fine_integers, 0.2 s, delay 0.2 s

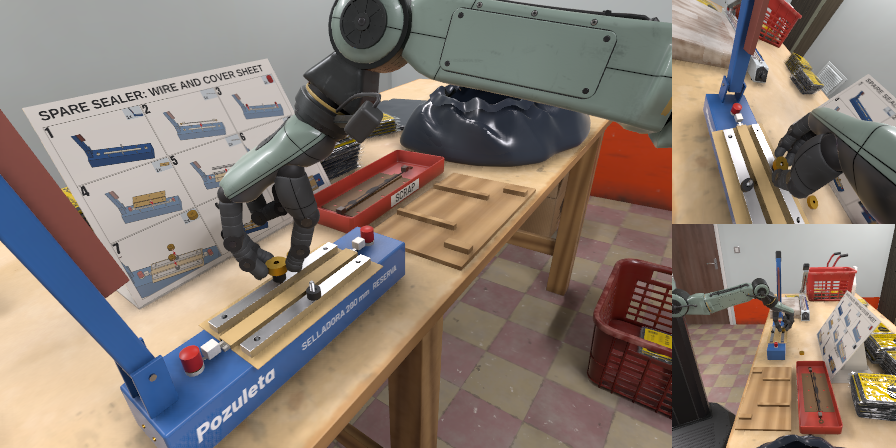R 116 600 97, 0 0 -100, -18 98 0, 16, tips 19 39 148, 31 75 149, 8 73 149, -13 50 69. Base. Camera -239 406 352, 83 28 -48, 27 -96 -9
11587,60014,9735,2891,-31255,18,1619,1868,3857,14818,3083,7479,14935,765,7294,14922,-1334,5022,6888,0,0,0

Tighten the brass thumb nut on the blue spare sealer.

11486,60015,9694,-4559,-31061,6,133,2118,5289,14380,2975,6818,14741,821,6719,14682,-1334,5122,6688,15,-8,0
